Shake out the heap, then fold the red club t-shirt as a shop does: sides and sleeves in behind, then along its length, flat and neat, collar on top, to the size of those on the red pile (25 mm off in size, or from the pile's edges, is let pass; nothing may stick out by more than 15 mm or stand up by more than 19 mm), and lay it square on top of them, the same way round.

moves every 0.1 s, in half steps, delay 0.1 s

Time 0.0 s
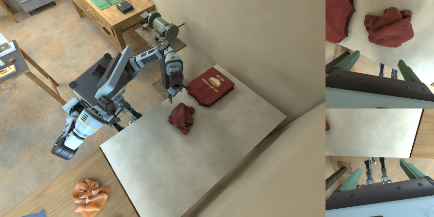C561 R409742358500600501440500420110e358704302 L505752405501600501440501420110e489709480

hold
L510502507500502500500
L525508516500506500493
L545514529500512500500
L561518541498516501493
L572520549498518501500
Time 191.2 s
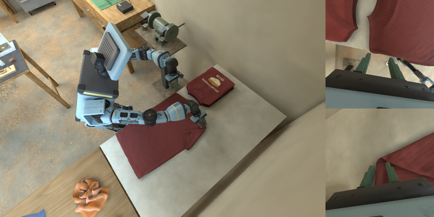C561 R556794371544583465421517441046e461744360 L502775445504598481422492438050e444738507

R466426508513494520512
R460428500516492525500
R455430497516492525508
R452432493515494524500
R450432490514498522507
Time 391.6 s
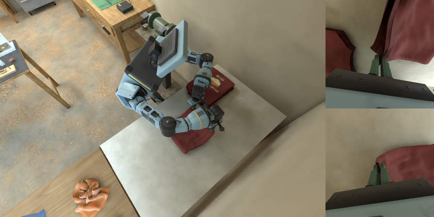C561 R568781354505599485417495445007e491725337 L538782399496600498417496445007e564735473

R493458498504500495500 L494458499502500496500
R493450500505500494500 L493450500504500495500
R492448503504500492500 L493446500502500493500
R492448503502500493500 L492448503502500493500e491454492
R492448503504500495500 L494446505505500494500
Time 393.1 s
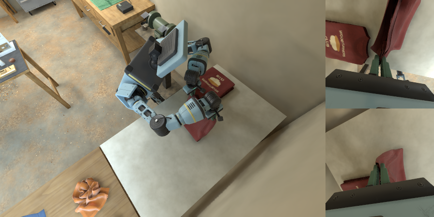C561 R563741359522597495418516445007e482708334 L534742405513599508418515445007e553698472

R499478508 L499478508
R500490503 L500490503
R500498500
hold
hold
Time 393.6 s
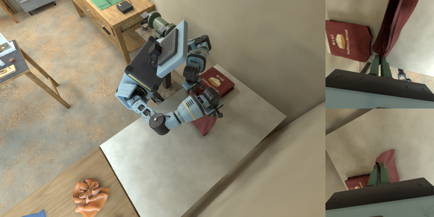C561 R563737361524597496418518446007e481707334 L534738406514599509418517445007e552696473

R500500500
R500498500 L500498500
R500488500e501492502 L500488500e505506494
R500470500e502486503 L498472501e507504490
R500456500500500497500e502476503 L498460501500500497500e504494489
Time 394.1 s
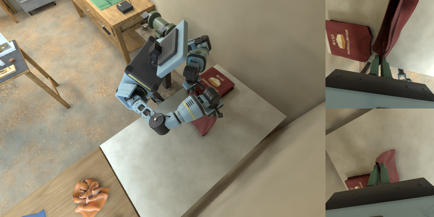C561 R563735361524597496418518446007e482705335 L534735406514599509418517445007e553697472

R498450501e502468506 L498452501e500482490
R498438501499500498500e503458510 L497440500e494474492
R500446503e501460512 L500446500e494472495
R498454501e499462508 L500456500499500498500e494472499
R500456500e496460508 L500458500e493468500
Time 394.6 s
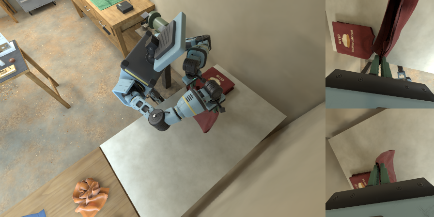C561 R563719361525597496418519445007e482695337 L533720406516598508418518445007e552690470

R500454500499500498500e494458509 L498458501e491464502
R498458501e494458509 L498460501e490462503
R498454501e492454513 L498454501e488456504
R500456500e492454516 L500454500e484458505
R500462500e492458516 L500460500e484462505
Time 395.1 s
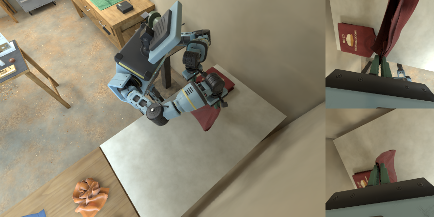C561 R562707361525597495418519445007e480683341 L533709406516598508418518445007e548679471

R502468499e492464516 L500468500e484468505
R502474499e494468519 L502472499e484472505
R503484498501500502500e494472522 L503482498501502502500e480474507
R505500496e496486518 L503498498e485486506
R504512499501500502500 L504508499501500502500
